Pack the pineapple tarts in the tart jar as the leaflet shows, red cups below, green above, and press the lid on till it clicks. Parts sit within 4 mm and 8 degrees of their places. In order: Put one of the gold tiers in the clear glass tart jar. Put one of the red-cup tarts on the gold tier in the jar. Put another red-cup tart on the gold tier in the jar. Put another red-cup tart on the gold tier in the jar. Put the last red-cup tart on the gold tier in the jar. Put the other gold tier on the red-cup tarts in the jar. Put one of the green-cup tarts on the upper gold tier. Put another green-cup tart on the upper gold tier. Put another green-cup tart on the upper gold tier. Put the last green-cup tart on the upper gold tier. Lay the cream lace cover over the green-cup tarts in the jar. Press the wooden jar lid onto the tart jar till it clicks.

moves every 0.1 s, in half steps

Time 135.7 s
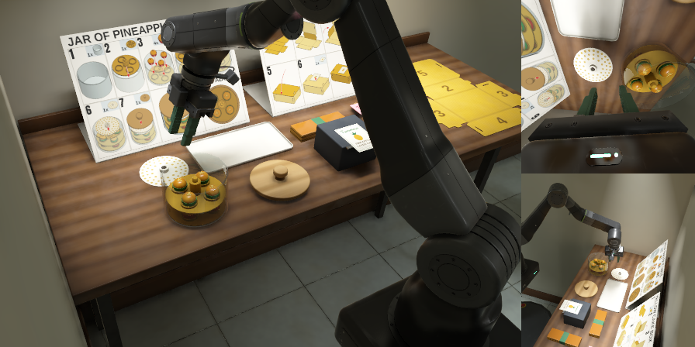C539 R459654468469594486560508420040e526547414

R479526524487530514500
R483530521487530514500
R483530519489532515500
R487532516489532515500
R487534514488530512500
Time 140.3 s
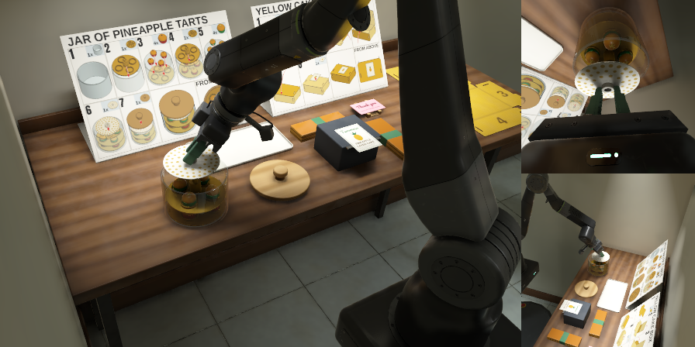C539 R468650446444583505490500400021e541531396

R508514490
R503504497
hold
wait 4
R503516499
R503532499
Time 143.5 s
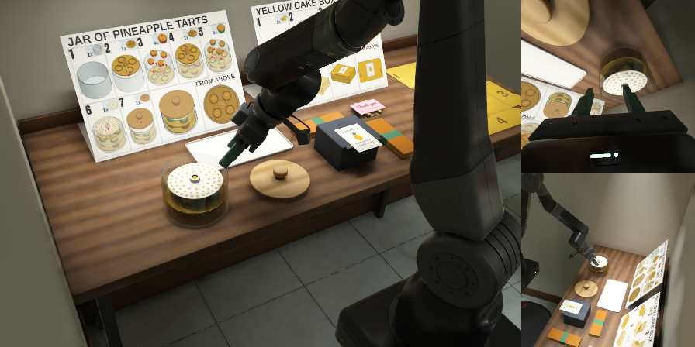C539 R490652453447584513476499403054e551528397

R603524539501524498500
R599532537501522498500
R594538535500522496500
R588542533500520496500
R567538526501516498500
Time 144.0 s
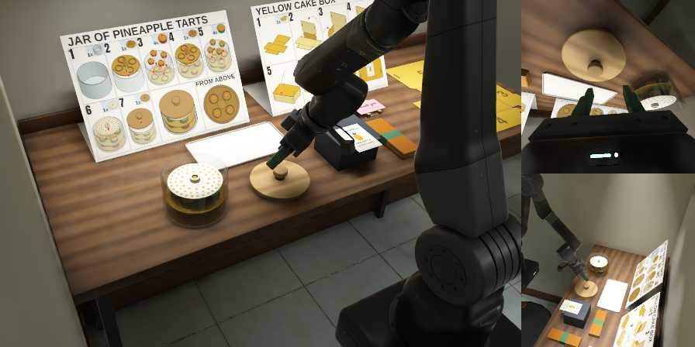C539 R516661463452585523456500410054e557529405

R541532515
R517522505
hold
R501500498500502500500
hold
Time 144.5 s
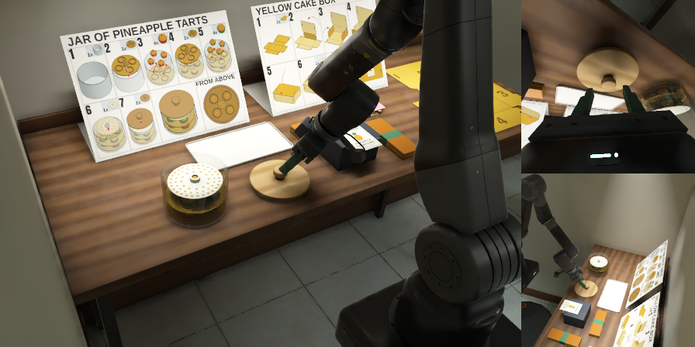C539 R521666466454585525453500412054e558532410

hold
hold
hold
R499500497
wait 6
R495510502
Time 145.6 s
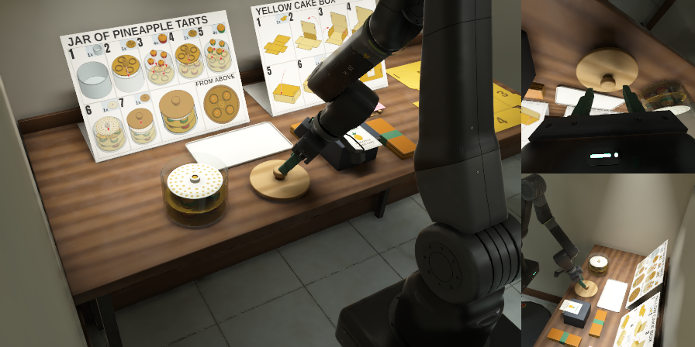C539 R521666465454585525452500412054e558532410

R487522505
R482534507499498497500
R481536509
R485528509500500500500
R491518505
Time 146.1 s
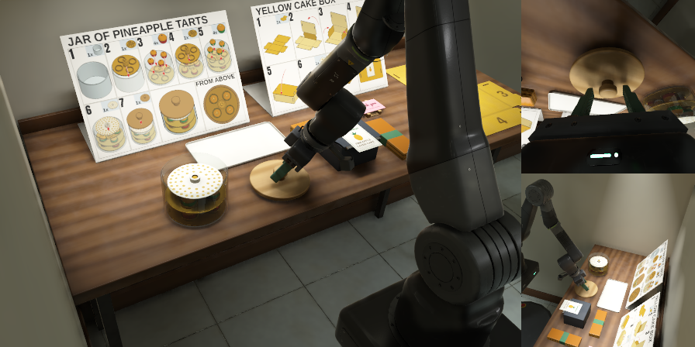C539 R517674468454586524453500412054e552537418

hold
hold
hold
R501500498500500500471
hold
hold
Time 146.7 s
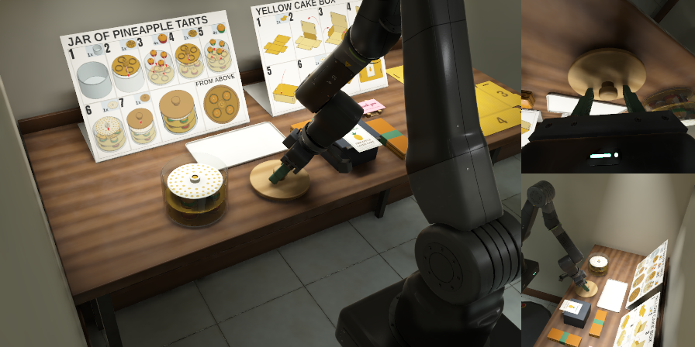C539 R516675468454586525453500412053e552538419

hold
R501498498
hold
R501486498
R501466498
R494438493500496500500
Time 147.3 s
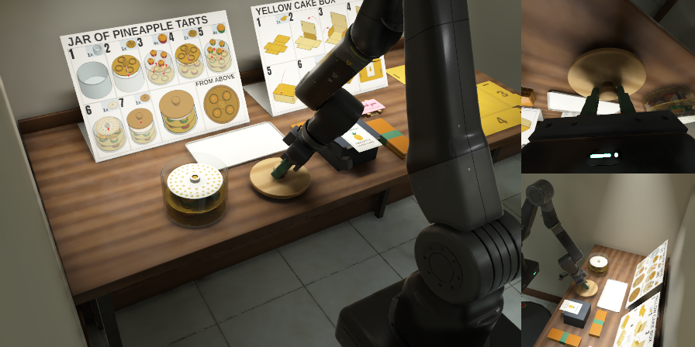C539 R516672468454586524453500412033e553536416

R483414489500490500500
R468406482502486501500
R454412476502484501500
R438426467500484500500
R426440460500482500500
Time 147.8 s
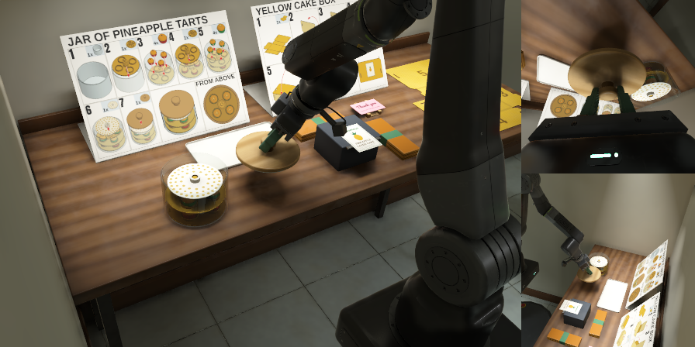C539 R506650463452586519464500407033e557527397

R416454456500482500500
R411466454499482502500
R411484454499484502500
R417500459500486500500
R436510467500488500500
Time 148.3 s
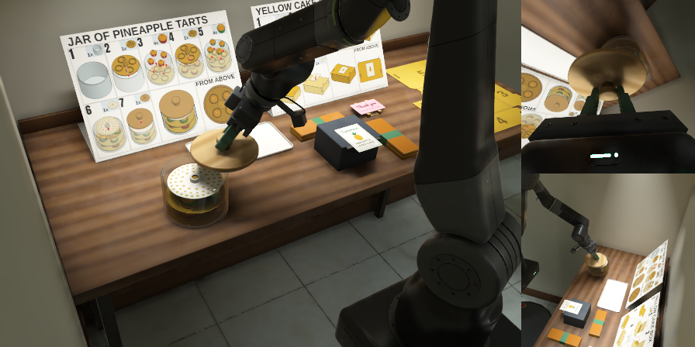C539 R483644451450586511479500402033e551527391

R464516478
R487514490
R499506497
hold
R503498499
hold
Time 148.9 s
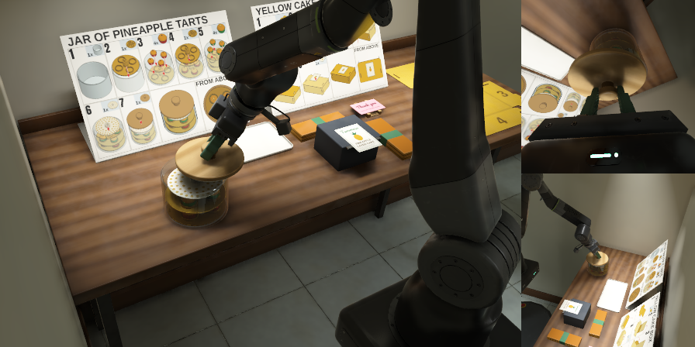C539 R477646448449586510481500402033e547528392

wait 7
R486500492
R470502483
R465510481
R469516485501500503500
R484518491
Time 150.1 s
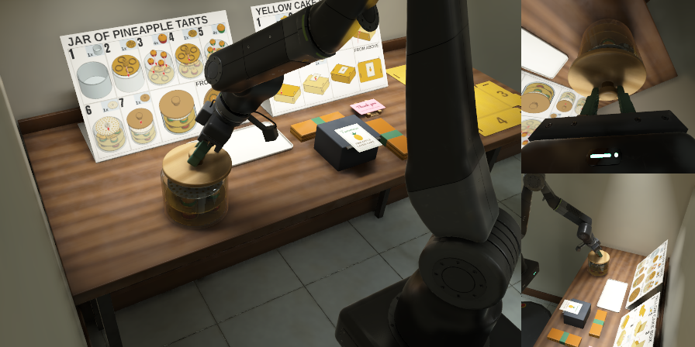C539 R470649445449586510481500402033e543530392

R497516497
R503514499
R503516499
R503514499
R503518499
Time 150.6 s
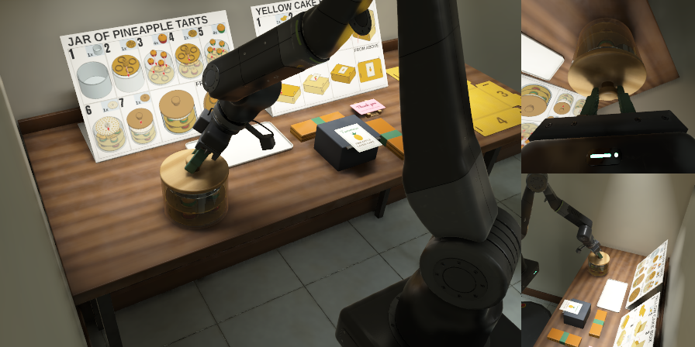C539 R470652445448585510482500402033e540531394

hold
R503518499
hold
hold
R503510499
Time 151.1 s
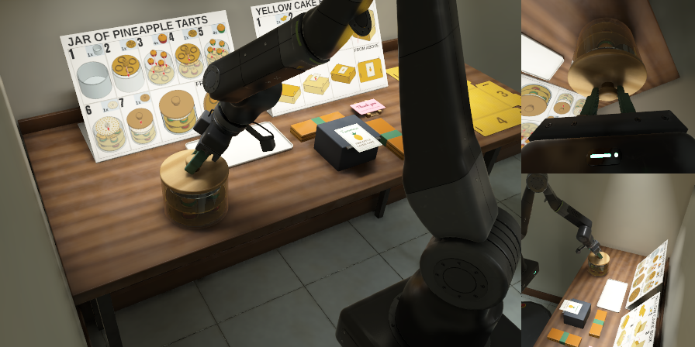C539 R470653445447584511481501402033e540531394

R503504499
R503498499
R503494499
R503492499
hold
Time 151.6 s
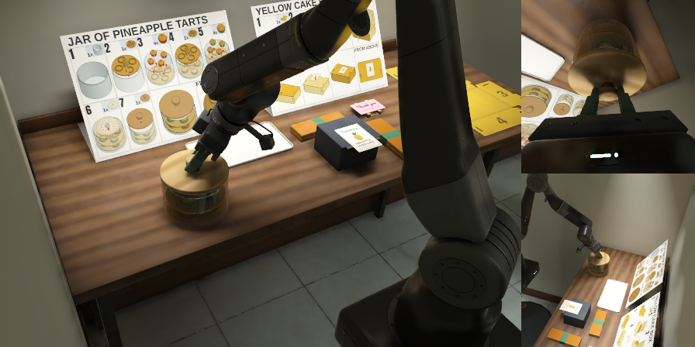C539 R470653445449585510482500402033e540531393

hold
R503494499500500500527
hold
hold
hold
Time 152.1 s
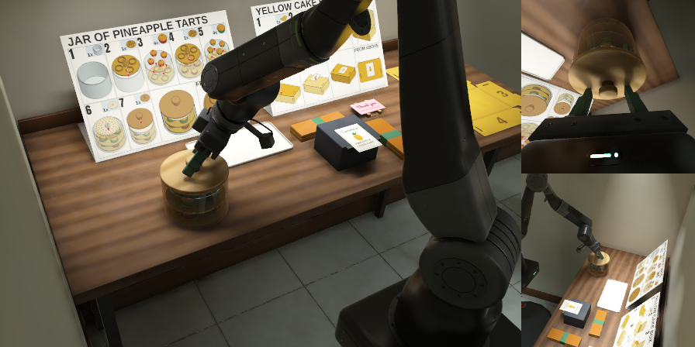C539 R470652445449585510481501402060e541531393

hold
R503500499
R503490499
R504472500
R510448498
R522426494
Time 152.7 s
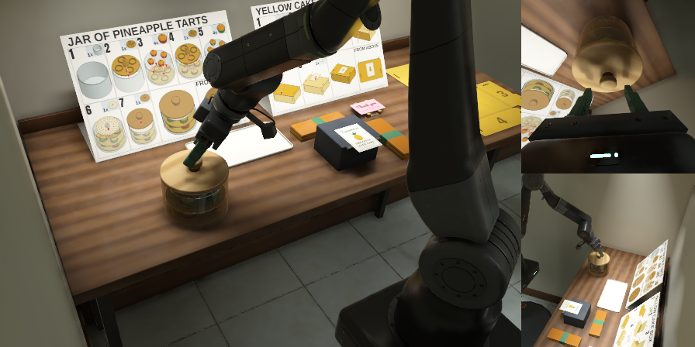C539 R471644444449586510482500402060e544529391

R534416492
R545414491
R547422492
R542430492
R534444492
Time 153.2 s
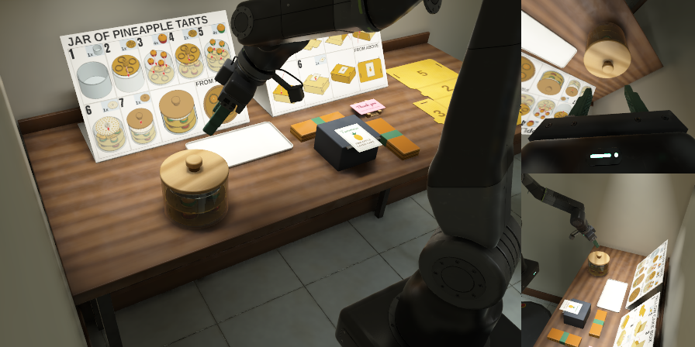C539 R482623442449585510481500402060e562522379

R524462495
R512480498
hold
hold
R503500499
hold
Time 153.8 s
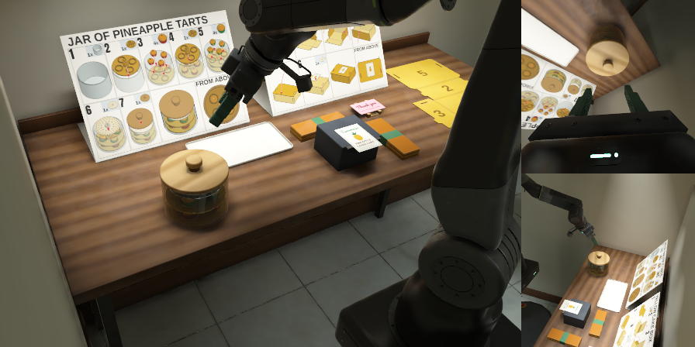C539 R484620442449586510481500402060e567521376

hold
hold
hold
hold
hold
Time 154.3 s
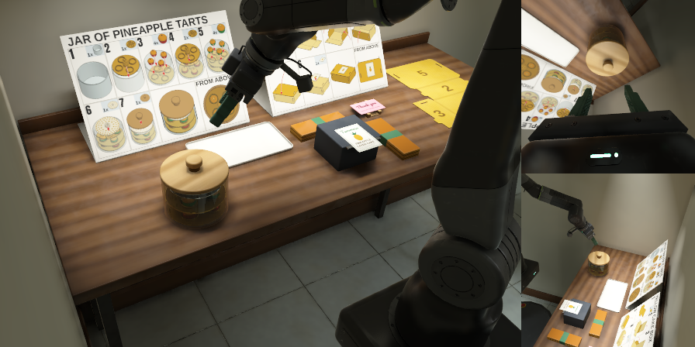C539 R484620442449585510481500402060e567521376

hold
hold
hold
hold
hold
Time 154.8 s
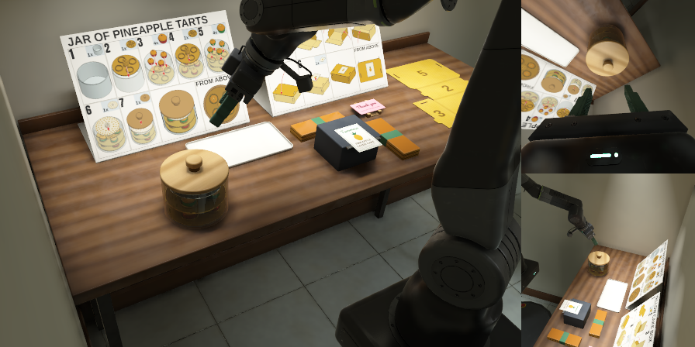C539 R484620442449586510481500402060e567521376

done
